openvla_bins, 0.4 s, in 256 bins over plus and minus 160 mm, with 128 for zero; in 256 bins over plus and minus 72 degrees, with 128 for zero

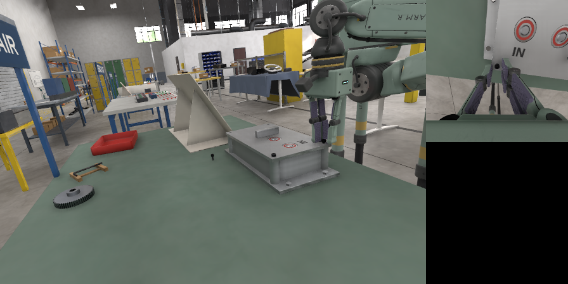R 265 -17 555, 12 94 31, -46 -22 86, 19. Base. Camera 1139, -12 -94 -30

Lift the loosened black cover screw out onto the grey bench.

128 129 124 139 215 157 39 128 128 128
